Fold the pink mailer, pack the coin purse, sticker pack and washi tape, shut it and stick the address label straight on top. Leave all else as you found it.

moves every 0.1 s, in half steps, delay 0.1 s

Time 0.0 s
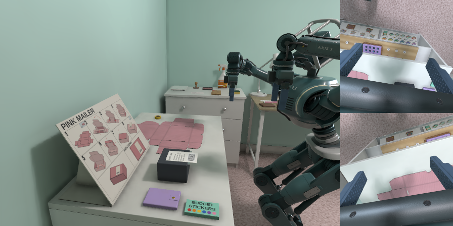C518 R583574543500600501477501403110e619537606 L598555443499600500477500403110e666515414

hold
R500494500 L500494500
R500482500e500482500 L500482500e500482500
R500464500e500464500 L500464500e500464500
R500450500e500452500 L500450500e500452500
R500446500e500450498 L500446500e500452502
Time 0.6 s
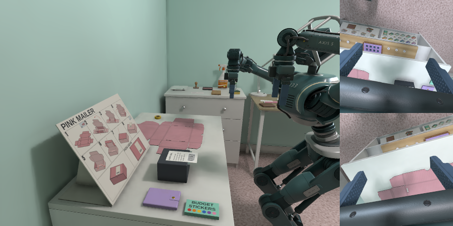C518 R583567543500600501477501403110e619531606 L598548443499600500477500403110e666509414

R500448500e500452498 L500450500e500454502
R500456500e500456500 L500456500e500456500
R500464500e500460502 L500464500e500458498
R500478500e497470504 L500478500e501468496
hold
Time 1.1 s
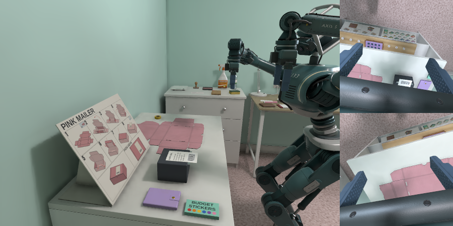C518 R583557543500600501477501403110e619520606 L598538443499600500477500403110e666498414

hold
hold
hold
hold
B501501500
B506506501
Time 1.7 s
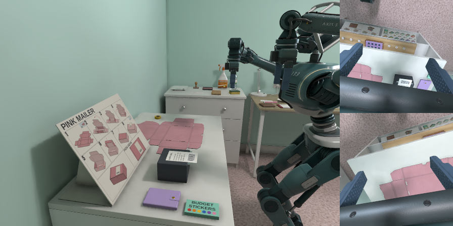C518 R583557543500600501477501403110e619520606 L598538443499600500477500403110e666498414

B513513502
B520520504
B525525505
B529530506
B533533506
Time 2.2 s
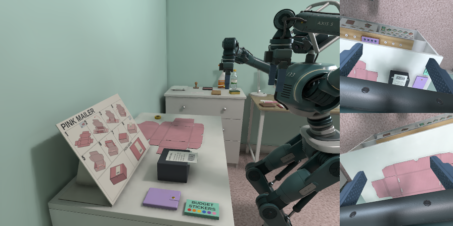C518 R570557534500600501478501402110e605520597 L587538434499600500479499402110e655498406

B535536506
B536536506
B535536506
B534534506
B531531506
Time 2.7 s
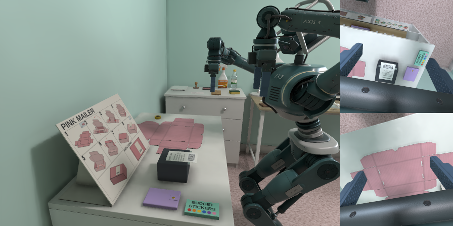C518 R548557517500600501481501402110e582520582 L567538418500600500481500402110e635498391

B527527505
B521521504
B515515503
B508508502
hold
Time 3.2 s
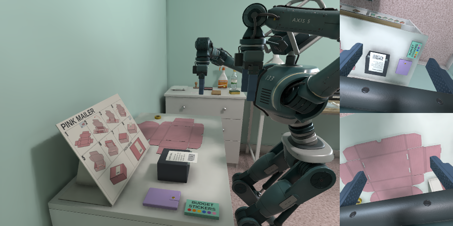C518 R536557508500600501482501402110e569520573 L556538408500600500482500402110e625498383

hold
hold
hold
hold
E493503
E471511
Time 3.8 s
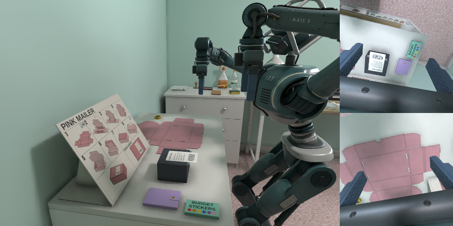C518 R536557508500600501482501402110e569520573 L556538409500600500482500402110e625498383

E442522
E419530
E414531
E433524
hold
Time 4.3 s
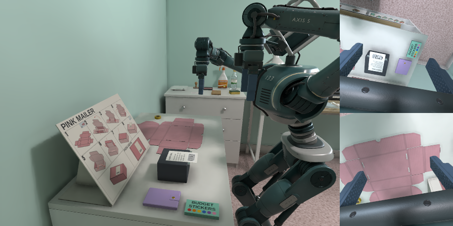C518 R536557508500600501482501402110e569520573 L556538409499600500482500402110e625498383

hold
hold
hold
hold
hold
R497500505500504500470
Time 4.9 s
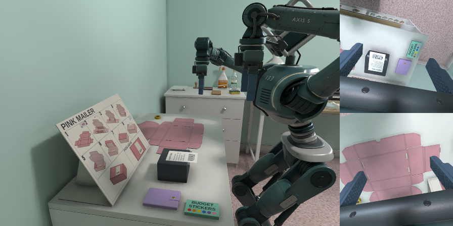C518 R536557508500600501482501402110e569520573 L556538409499600500482500402110e625498383

R483504529498522498500e512488522
R466510561495544497500e520490543
R452520587491566493500e521506561
R446532599489578494500
R444542599489584494500
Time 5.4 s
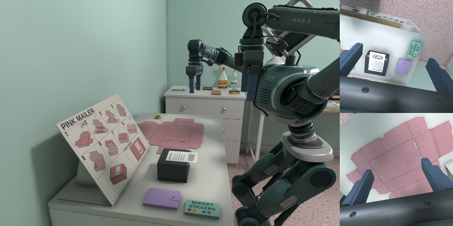C518 R527561524502600494442497418080e572520584 L556538409499600500482500402110e625498383

R447550592491584493500
R452556585490584492500
R455562581489584494500
R458576574489584494500
R463586565489582494500
